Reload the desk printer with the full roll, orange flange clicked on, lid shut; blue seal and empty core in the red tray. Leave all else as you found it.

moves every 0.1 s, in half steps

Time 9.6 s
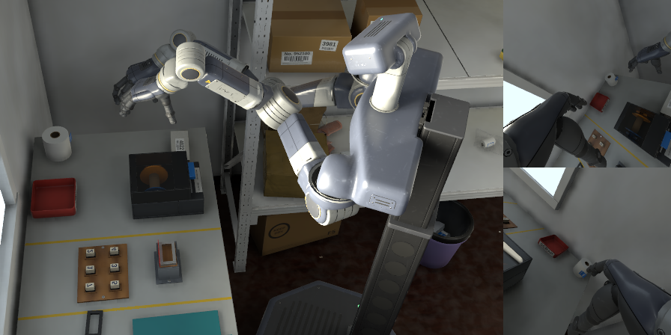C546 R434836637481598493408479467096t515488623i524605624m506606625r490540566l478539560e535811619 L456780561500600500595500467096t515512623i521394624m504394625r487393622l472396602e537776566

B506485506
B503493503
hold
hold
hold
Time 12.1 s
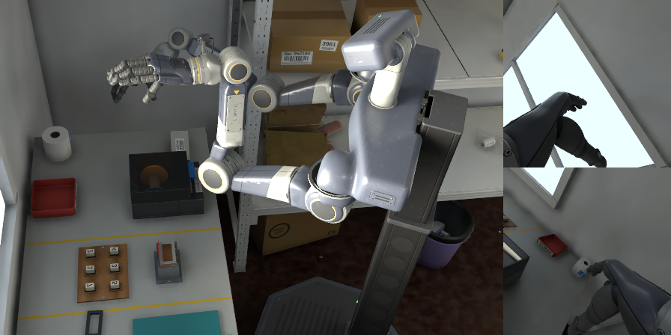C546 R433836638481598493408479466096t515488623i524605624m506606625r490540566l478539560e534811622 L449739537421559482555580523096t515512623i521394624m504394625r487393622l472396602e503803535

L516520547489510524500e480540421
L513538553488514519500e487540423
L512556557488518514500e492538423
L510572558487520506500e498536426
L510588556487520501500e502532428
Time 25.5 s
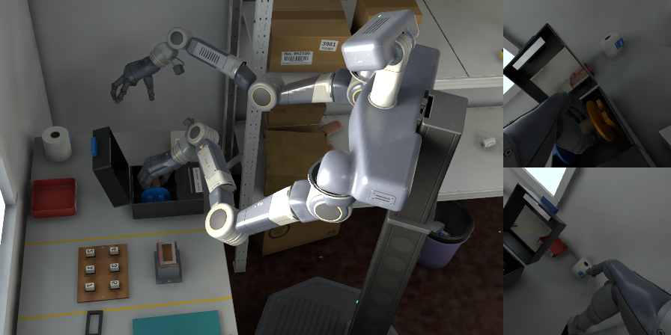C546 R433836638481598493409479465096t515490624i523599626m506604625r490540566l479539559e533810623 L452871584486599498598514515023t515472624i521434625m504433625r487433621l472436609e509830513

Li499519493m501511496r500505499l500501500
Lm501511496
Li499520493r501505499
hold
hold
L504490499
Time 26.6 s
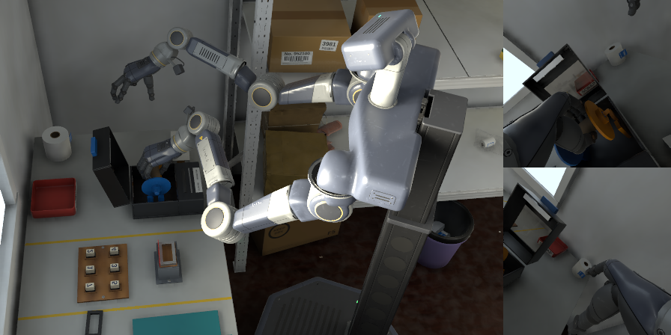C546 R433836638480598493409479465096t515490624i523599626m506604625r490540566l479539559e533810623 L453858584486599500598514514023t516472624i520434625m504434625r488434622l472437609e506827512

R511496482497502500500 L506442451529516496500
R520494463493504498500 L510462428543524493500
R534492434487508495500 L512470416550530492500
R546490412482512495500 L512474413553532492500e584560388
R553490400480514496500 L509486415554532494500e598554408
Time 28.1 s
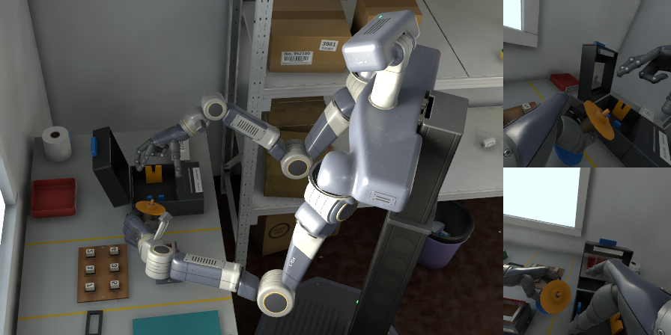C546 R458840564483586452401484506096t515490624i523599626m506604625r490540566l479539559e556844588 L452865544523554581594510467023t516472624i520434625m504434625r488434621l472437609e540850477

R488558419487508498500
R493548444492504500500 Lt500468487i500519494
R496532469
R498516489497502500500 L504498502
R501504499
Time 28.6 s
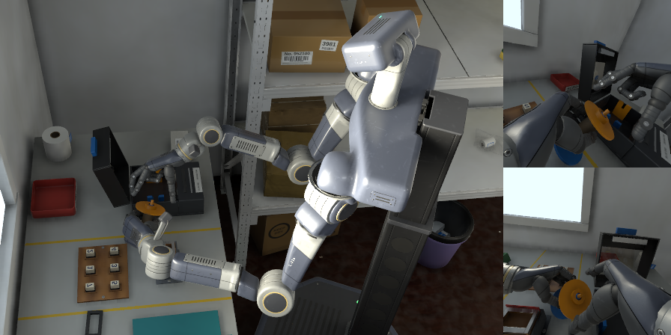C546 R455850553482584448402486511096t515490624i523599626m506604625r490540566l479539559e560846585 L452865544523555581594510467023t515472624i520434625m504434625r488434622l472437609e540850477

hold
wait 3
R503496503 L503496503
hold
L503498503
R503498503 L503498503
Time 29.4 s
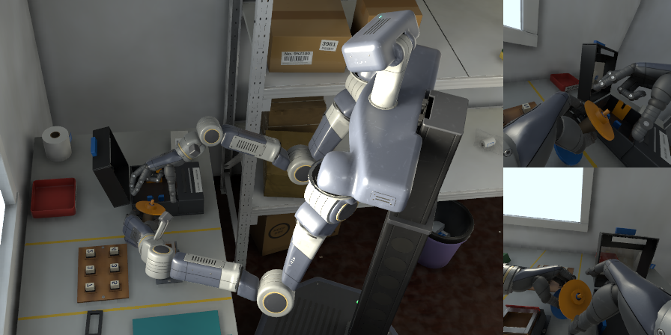C546 R455850554482584448402486511096t515490624i523599626m506604625r490540566l479539559e561846585 L452865545523555581594510467023t515472624i520434625m504434625r488434622l472437609e540850477

hold
hold
hold
R501512499 L501504499497498497500
R500526494 L501510499493496495500
R498540486 L501512499492496497500
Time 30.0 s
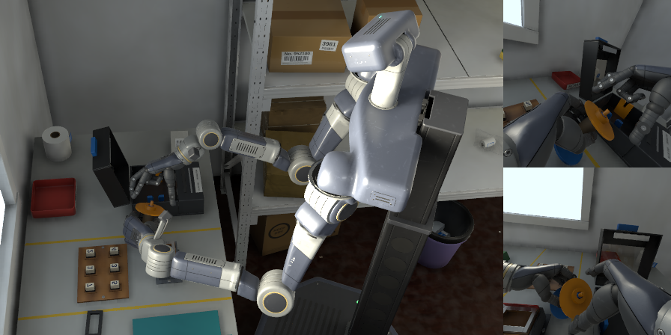C546 R455854553482584448402486511096t515490624i523599626m506604625r490540566l479539559e561846585 L452866545522557579594507468023t515472624i520434625m504434625r488434622l472437609e540850477

R495546480 L501510499494496497500
R495544477 L503506500496498498500
R495534480 L503500500
R498522486
R499512493
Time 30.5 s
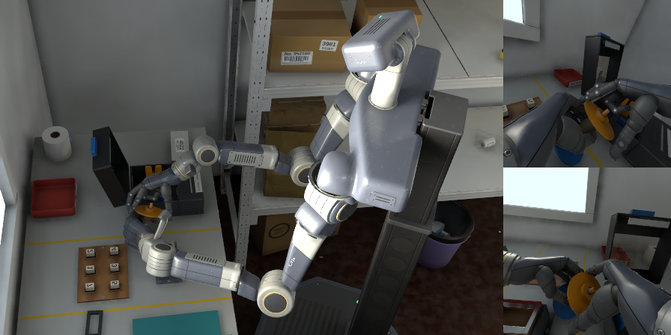C546 R453863547482584448402486511096t515490624i523600626m506604625r490540566l479539559e562847584 L452868544522558578595505469023t515472624i520434625m504434625r488434622l472437609e540850477

hold
Ri500504499
Ri500505498
R503500500t500510501m500492500 Lt500468487i500519494m500512495r500505498
Rt500513500i500502499m500488500
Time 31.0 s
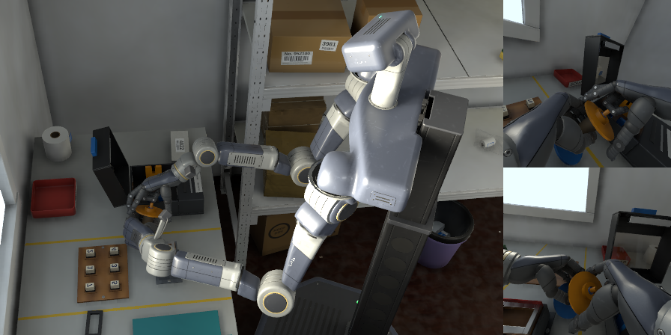C546 R453864547482584448402486511090t515495625i523602626m506600625r490540566l479539559e563847584 L452868544522558578595506469023t515472624i521434625m504434625r487434621l472437609e540850477

Rt500512500m500488500
Rt500510499m500488500
Rt500501500i500502499m500497500
Rt500513501i500495502m500496500r500501498l500500499 Lt500469488i499518494m501511495r500504499
Rt501526499i500487503m500492499r500500497l500500497
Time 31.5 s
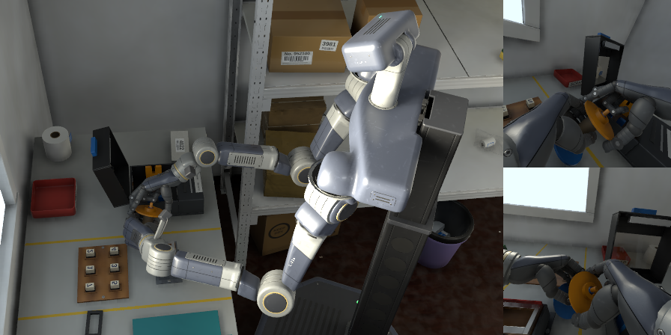C546 R453864547482584448402486511074t515505625i523600626m506588625r490540566l479539559e563847584 L452868544522558578595506469023t514472624i521434625m504434625r487434621l472437609e540850477

Rt502538496i499483503m500486498
Rt502534495i499483503r500500497
Rt502535493i498478501m500485497r500500497l501501497
hold
Rr500500497
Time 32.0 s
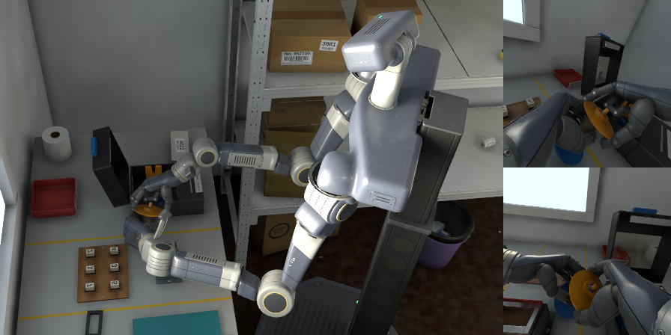C546 R453864547482584448402486511064t515510624i524595626m506584624r490540561l479540555e563847584 L452867544522558578595506469022t515471624i521434625m504434625r487434621l472437609e540850477

Rt502533494i499483501m500486498r500500497l500500498
R503494503
R503490506r500501497l500500498
R502486509
R502480511
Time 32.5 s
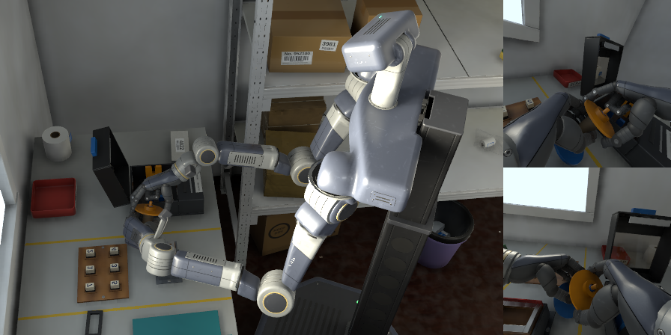C546 R453863548483584448402486511064t516511624i524596626m506585624r490541557l479540552e563847584 L452867545522558578595506469022t516471624i521434625m504434625r487434621l472437609e540850477

R502476514r499501499l500501499
R504470516
R502466517
R501466518r500502499l500501499
R505484512
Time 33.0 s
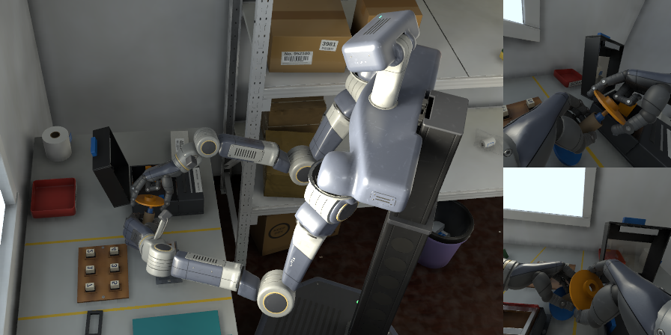C546 R453857551482583448402486511062t515512624i524595626m506584624r490542556l478541551e562846585 L452868544522558578595506469022t515471624i521434625m504434625r487434621l472437609e540850477

R505488509
R505492506
hold
hold
R501498501
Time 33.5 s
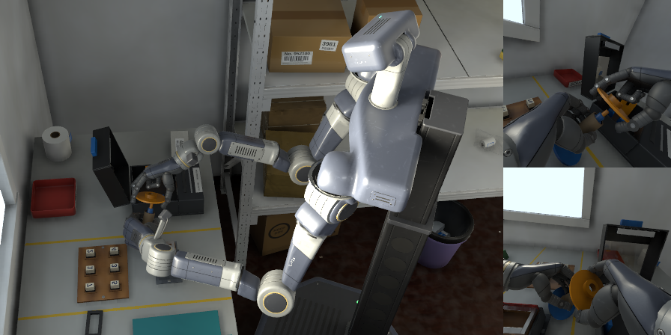C546 R454856552482584448402486511062t515512624i524595626m506584624r490543556l478542551e561846585 L452868544522558578595506469022t515471624i521434625m504434625r487434621l472437609e540850477

hold
R506494503501500501500
R511488506503498500500e500498494
R522482507507494499500
R545476505516486499500
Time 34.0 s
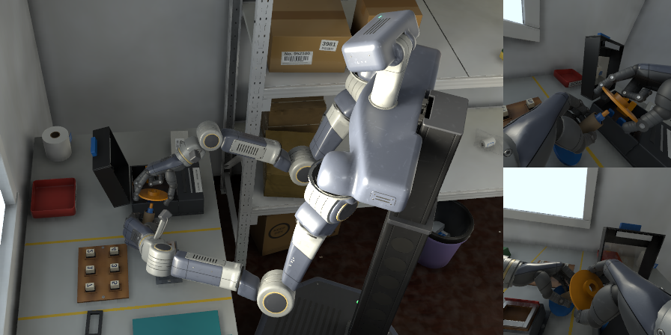C546 R456854553483585450401486509062t515512624i524595626m506584624r490543556l478542551e562846584 L452868544522558578595506469022t515471624i521434625m504434625r487434621l472437609e540850477

R568480500527478497500 Lt499481494i500511497m500507498r501503499
R585488493536472497500 Lt500497500i500502500m500501500r500501500
R591506484543466496500 L503498500t500501500i500499500m500499500r500499500l500499500
R589532476544464495500t503530495i497484502m501486498 L503496497t500502500i500497500m500497500r500497500l500497500
R579554474543464496500 L500494494t500502500i500496500m500496500r500496500l500495500
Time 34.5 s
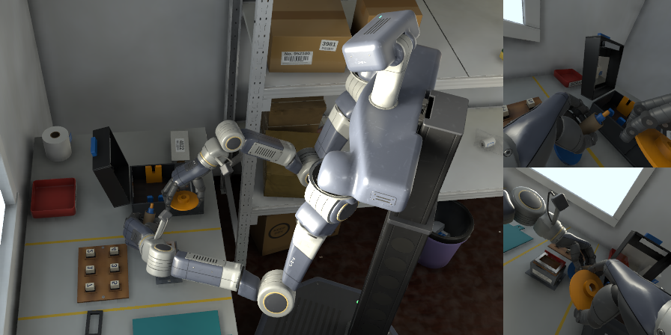C546 R480857550497598482404492475062t515512624i524596626m506584624r490543556l478542551e568850586 L452867544522558578595506469028t515474625i521432626m504431625r487432621l472435609e540850477

R566570475537468496500 L498490489t500506500i500494500m500494500r500494500l500491500
R549576482530476497500 L498486486t500508500i500493500m500493500r500493500l500488500
R530576489517486498500 L498484483i500495500m500496500l500490500
R514570495507494499500 L497484481t500503500m500498500
R506558500 L497484481e491490484
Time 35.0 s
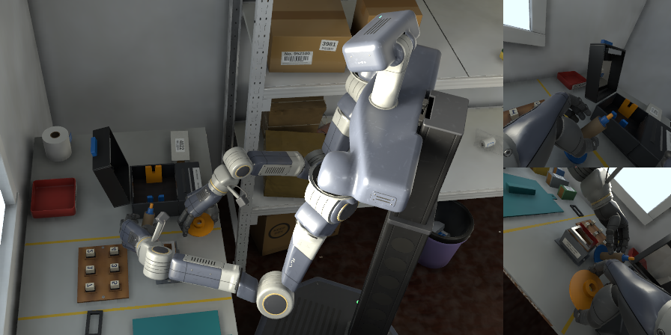C546 R489877547500600501409501459063t516512624i523596626m506584624r490543556l478542551e576854589 L450864539522558578595506469042t514482625i521425626m504425625r487424621l472422609e539849475

R501542501 L496484484
R501524501 L499486487
R503510500t501518498i499490501m500491499 L500492492
R503502500t500503500i500498500m500498500
Rt500499500i500501500m500501500
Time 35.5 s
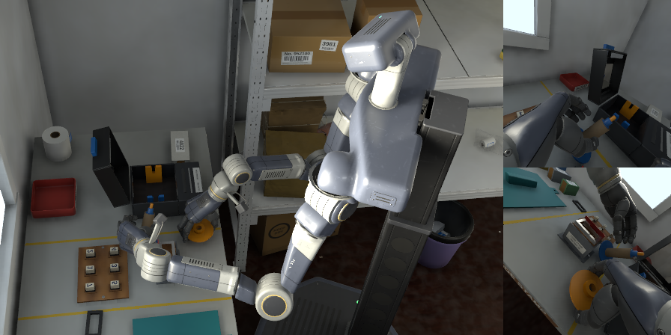C546 R489882547500600500409500459066t516510624i524596626m506585625r490543556l478542551e578855590 L450862536522558578595506469042t514482625i521425626m504425625r487424621l472422609e538847473

Rt500498500i500503500m500502500
Rt500498500m500503500
Rt500493500i500504499m500507500r500499501l500499501
Rt500483500i500506499m500516500r500499502l501497503
Rt500483500i500506499m500513501r500498506l500499504
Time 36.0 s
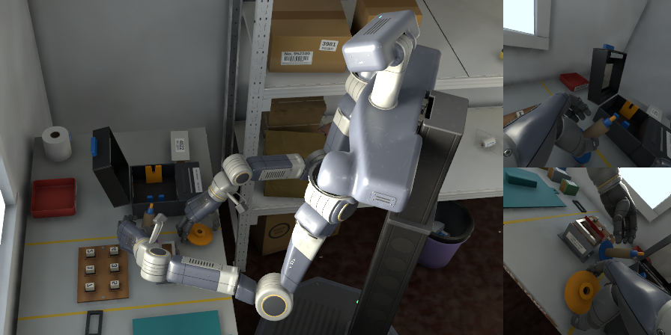C546 R489882547500600500409500459089t515497624i524604625m506597625r490542557l478540552e578855590 L450862536522558578595506469042t514482625i521425626m504425625r487424621l472422609e538847473

Rt500491500m500507500r500499504l500499503
Rt500499500r500497504l501500506
Rt500503501r500498503
Ri500498500r500499503
Ri500496501r500500502l500500502
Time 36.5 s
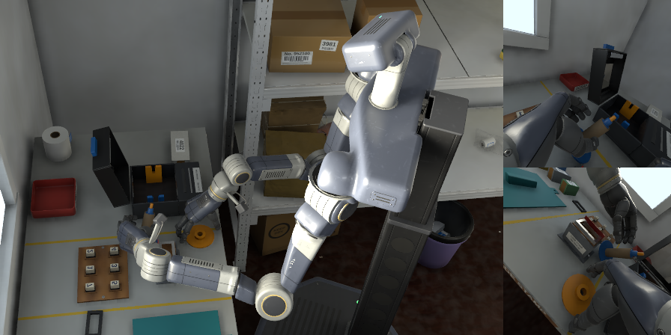C546 R488882547500600500409500459094t515493625i524604625m506601625r490539564l479539559e578855590 L450862536522558578595506469042t514482625i521425626m504425625r487424621l472422609e538847473

Ri500495501r500500502
Rr500500502
R503494503r500501501
R503478503r500501501
R497456503497502500500t500505500i500493500m500492501
R488428505491506502500t500510500i500488500m500487501
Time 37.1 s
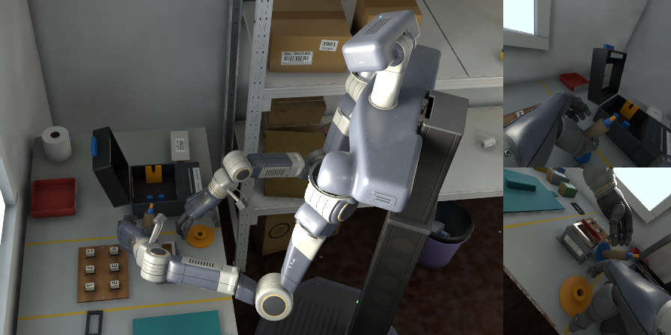C546 R488877547500600500408500460089t515495625i524599626m506599625r490540566l479539560e577855590 L450862536522558578595506469042t514482625i521425626m504425625r487424621l472422609e538847473

R475408512481514503500t500510499i500488500m500487500
R455404519469524501500t500509499i500489500m500489500
R437408525459534502500t500510500i500488500m500488500e458478481
R425422528455538504500t500512500i500489500m500490500e463478483
R420446525454536506500t500507500i500498500m500497499e467480487
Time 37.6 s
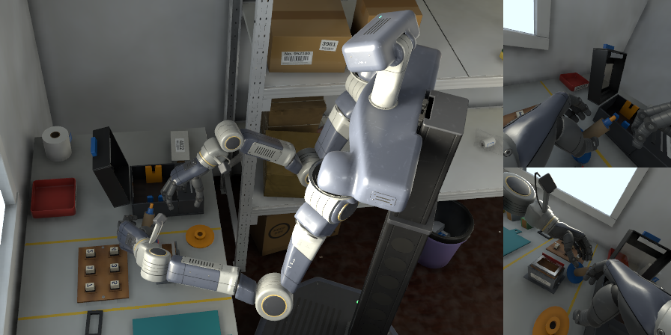C546 R474853551493595471402489485053t515511625i524579626m506579626r490540566l479539560e567850586 L450862536522558578595506469042t514482625i521425626m504425625r487424621l472422609e538847473

R413478523459534505500t500499500i500498500m500498500
R420504516466530504500t500503500i500498500m501498500
R446516506476520503500t500508499i500494499m500495499r500500499l500500499
R473514500489510502500t500501500i500498500m500499500r499500500l500499500
R493508498497504503500t500506499i500497499m500497499r499500500l501500500
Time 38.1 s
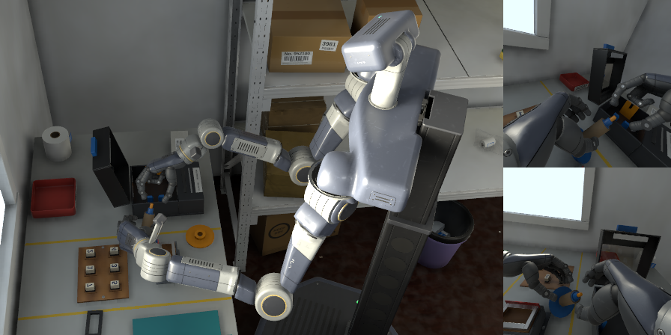C546 R456852553482584449402485511041t515518624i524575625m506575625r490540565l479539559e562847585 L449862536522558578595506469042t514482625i521425626m504425625r487424621l472422609e538848473

Rt500499500i500502500m500501500r500500501
Rm500501500
R503500503500500500500m500502501
R501504499
R499516493
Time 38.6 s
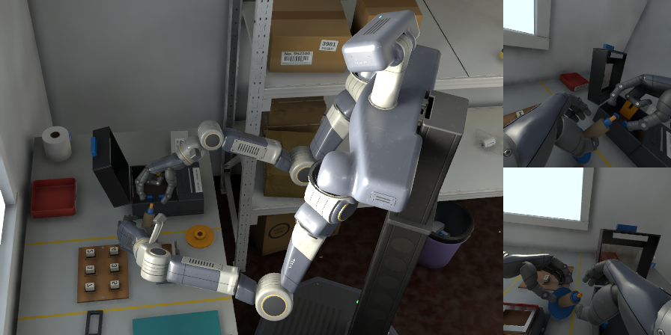C546 R455853553481584449402485511044t515518624i524576625m506577625r490540566l479539560e562847585 L450862536522558578595506469042t514482625i521425626m504425625r487424621l472422609e538848473

R496530484
R495540480
R495540480
R496528484
R499514490
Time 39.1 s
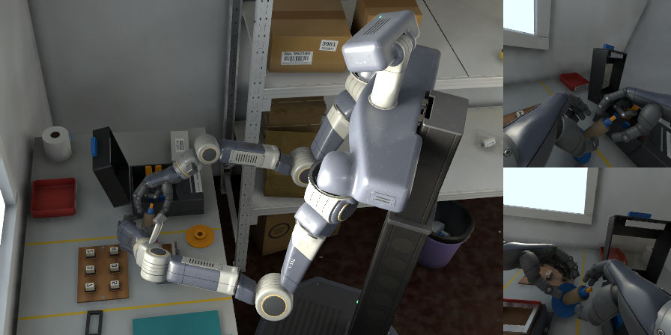C546 R454862549481584449402485511044t515518624i524576625m506577625r490540566l479539560e563847584 L450862536522558578595506469042t514482625i521425626m504425625r487424621l472422609e538847473

hold
hold
R501498501t500502501i500498501m500497500
Rt500511501i500490501m500489500
Rt500512500i500488500m500488500
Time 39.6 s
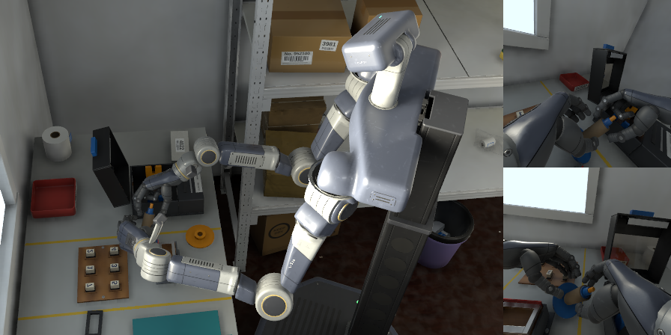C546 R453863548481584449402485511039t515520625i524574626m506573626r490540566l479539560e563847584 L450862536522558578595506469042t514482625i521425626m504425625r487424621l472422609e538847473

Rt500503499i500498499m500498499
Rt500508498i500495499m500496499r500500499l500500499
Rt501514496i499493498m500494497r500500497l500500497
Rt501518495i499490498m500490497
Rr500500497
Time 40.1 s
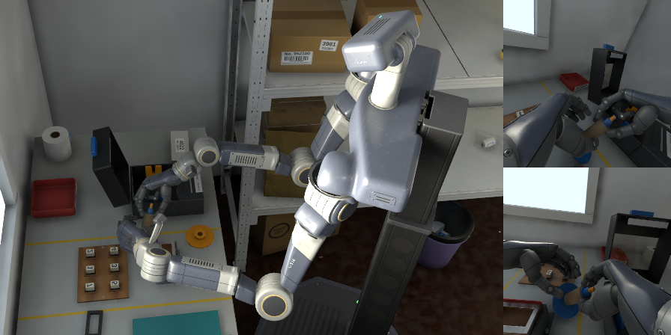C546 R453863548481584449402485511022t515529624i524566625m506566625r490540564l479539557e563847584 L450862536522558578595506469042t514482625i521425626m504425625r487424621l472422609e538847473

Ri499492498r500500497l501500497
hold
Rr500500497
Rr500500497l500500498
R504494504
R505488509
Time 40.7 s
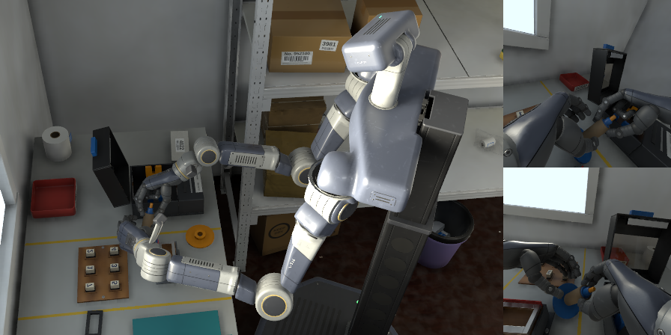C546 R453863548481584449402485511022t515529624i524566625m506566625r490540559l479539553e563847584 L450862536522558578595506469042t514482625i521425626m504425625r487424621l472422609e538847473

R508474517t502515496r500501498l500501498
R513458526
R515442535
R517432542 L503496500
R518428546r499501499l500501499 L502494496
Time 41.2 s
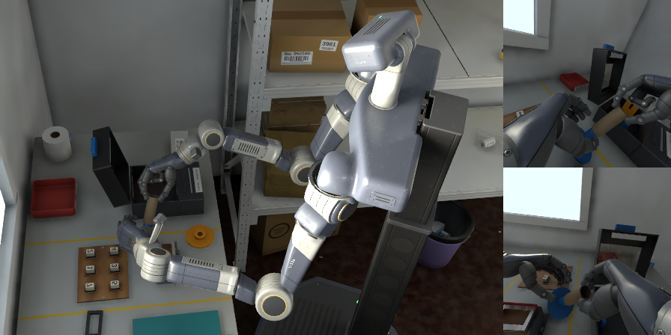C546 R456851555481584449402484511022t515529624i524566625m506566625r490540557l479540552e562847585 L450862536522558578595506469042t514482625i521425626m504425625r487424621l472422609e538847473

R519428548501500501500 L499488490
R516438562508496503500 L501482480
R512452578514488503500r500502499l500501500 L507476475
R508470598521482508500 L528474477
R506484614528478510500 L550476487
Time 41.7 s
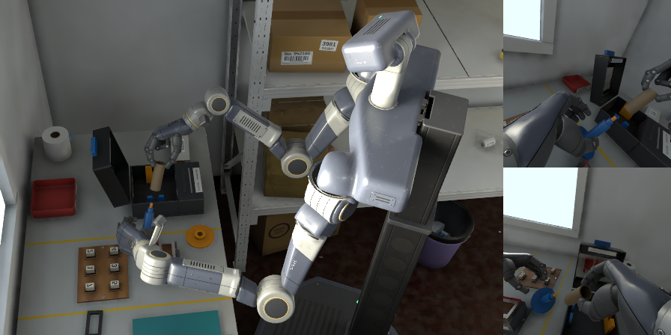C546 R459837575481588456402480502022t515529624i524566625m506566625r490543556l478542551e556844591 L451857531522558578595506469042t514482625i521425626m504425625r487424621l472422609e540847471

R507492621532476511500 L570478496
R510498621534474510500e480488546 L578480499
R515506617531476510500e488490543 L581482499
R519512610531478510500e497496544 L581482499
R519514586525482507500 L581482499
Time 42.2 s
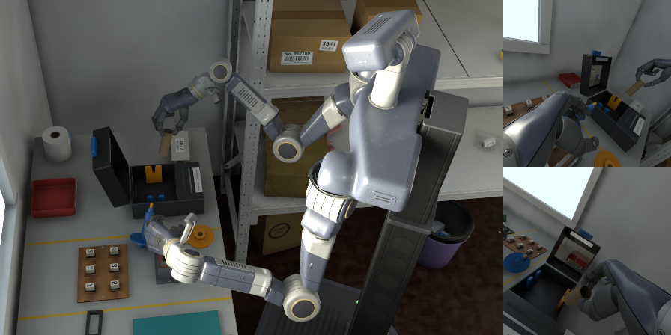C546 R462837607480596479407474474022t515529624i524566625m506566625r490543556l478542551e553842604 L471852530521558578595506470042t514482625i521425626m504425625r487424621l472422609e557855478

R514510557515488505500 L576484501
R509504530508494503500 L562486500
L544490501
L524496500
R501500499500500500500 Le502500493
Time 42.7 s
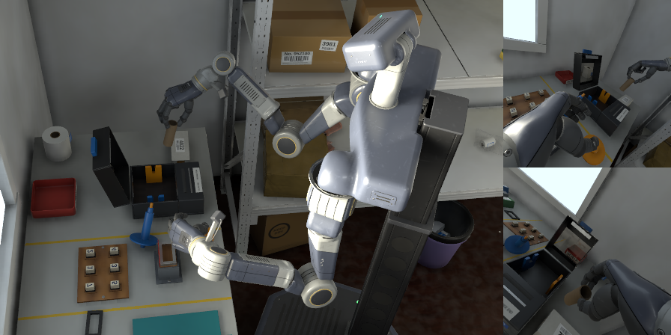C546 R464839615478597486409475467022t515529624i524566625m506566625r490543556l478542551e553842607 L485849530522558578595506469042t514482625i521425626m504425625r487424621l472422609e566858490

hold
hold
hold
B504500500
B511503500
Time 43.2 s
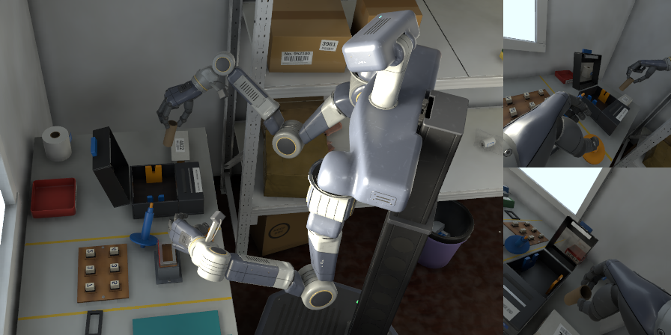C546 R464839615478597486409475467022t515529624i524566625m506566625r490543556l478542551e552842607 L485849530522558578595506469042t514482625i521425626m504425625r487424621l472422609e566858488

B520506500
B529509500
B538511501
B545514501
B549515500
